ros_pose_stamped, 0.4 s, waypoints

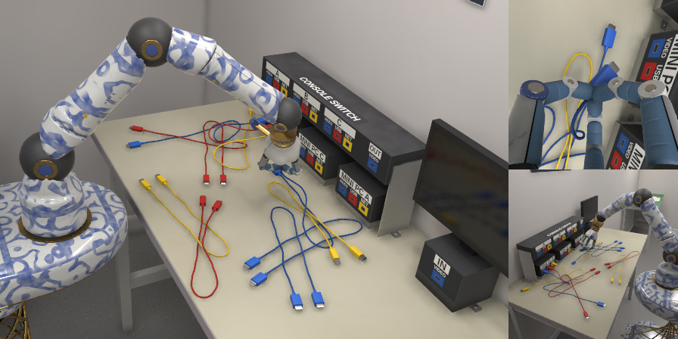R 612 -59 80, 30 42 -86, 95 -20 23, 1, tips 0 -8 133, 6 3 129, -7 6 133. Base. Camera -122 -1173 909, 43 73 -53, 88 -47 7
pose: {position: {x: 0.6125, y: -0.0586, z: 0.0798}, orientation: {x: -0.728, y: -0.630, z: -0.260, w: 0.066}}
gripper: {position: 0.0005}
thumb: {thumb_x: 0.0000, thumb_y: -0.0083, thumb_z: 0.1328}
index: {index_x: 0.0062, index_y: 0.0035, index_z: 0.1294}
middle: {middle_x: -0.0070, middle_y: 0.0063, middle_z: 0.1332}
base: {forward: 0.0000, left: 0.0000, turn_left: 0.000}

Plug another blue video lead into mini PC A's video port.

pose: {position: {x: 0.6150, y: -0.1157, z: 0.0792}, orientation: {x: -0.881, y: -0.383, z: -0.277, w: 0.000}}
gripper: {position: 0.0000}
thumb: {thumb_x: 0.0000, thumb_y: 0.0022, thumb_z: 0.1253}
index: {index_x: -0.0022, index_y: -0.0014, index_z: 0.1229}
middle: {middle_x: 0.0064, middle_y: -0.0037, middle_z: 0.1216}
